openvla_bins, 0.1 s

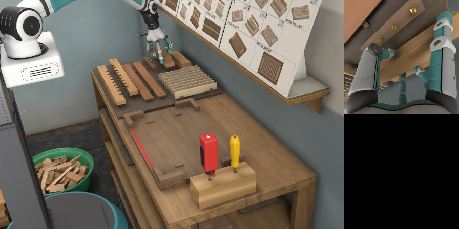R -51 -311 2147, 26 80 54, 91 -40 15, 43, tips 0 -31 145, 102 -34 139, 15 24 145, -15 24 144, -101 -34 139. Base. Camera 882, -8 -86 -50

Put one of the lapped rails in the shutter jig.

130 133 109 128 134 133 45 128 128 128 128 128 128 129 127 128 127 127 128 128 128 128 128 128 128
